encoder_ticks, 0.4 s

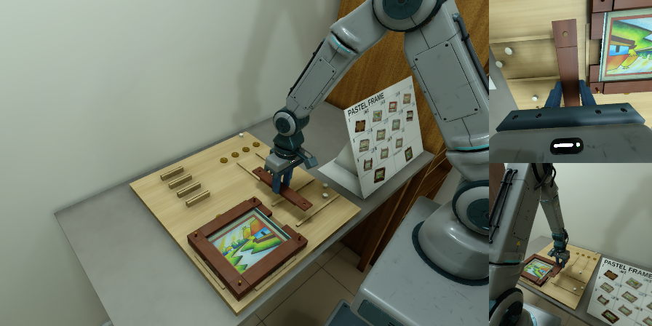R joints -4 35 -1 121 1 24 9, 486 24 103, 0 0 -100, 12 99 0, 33. Torso joints 592. Base. Camera 140 612 731, 49 -60 -63, -75 -66 4
2004,2448,2039,3423,2060,2322,2150,33,592,0,0,2048

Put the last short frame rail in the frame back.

1918,2420,2037,3474,2076,2297,2225,0,592,0,0,2048
